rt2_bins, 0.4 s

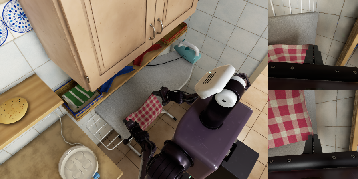R 472 -259 1015, 87 11 -47, 48 0 88, 2. L 471 48 1014, 86 -17 -47, 48 0 88, 1. Base. Camera 41 399 2140, 40 -42 -81, -74 -68 -2

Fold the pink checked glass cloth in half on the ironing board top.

0 161 128 107 127 154 127 255 160 128 107 127 155 129 255 128 128 128
